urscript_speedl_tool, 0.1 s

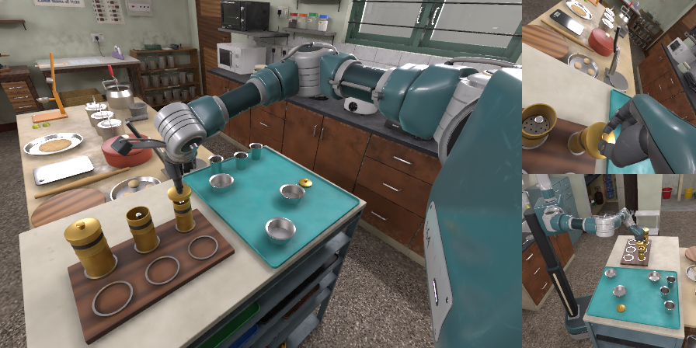R -192 380 498, 0 100 0, -41 0 91, 3, tips 15 33 124, 16 58 125, 7 45 63, -10 42 56, -22 42 51. Base. Camera 559, 3 56 83, 100 -5 0

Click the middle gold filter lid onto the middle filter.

speedl(in_tool([0.225, -0.022, -0.034, 0.01, -0.04, -0.19]), a=5)
rq_move(255)
set_thumb([0.000, 0.000, 0.000])
set_index([0.000, 0.000, 0.000])
set_middle([0.000, 0.000, 0.000])
set_ring([0.000, 0.000, 0.000])
set_little([0.000, 0.000, 0.000])
set_base([0.000, 0.000, 0.00])
